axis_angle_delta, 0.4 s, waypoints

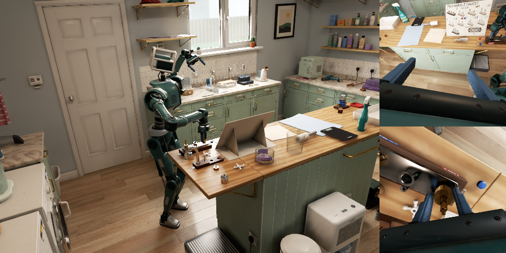R 394 -185 951, -1 0 -100, 11 99 0, 43. L 204 431 1379, 73 -37 -57, -63 -69 -36, 110. Base. Camera 899 -1941 1811, -30 87 -38, 95 30 -6

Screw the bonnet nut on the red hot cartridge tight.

right position: 0.0 0.1 0.0; rotation: 0.01 0.01 1.00 48.6
left position: 0.0 0.0 0.0
base: 0.0 0.0 0.0
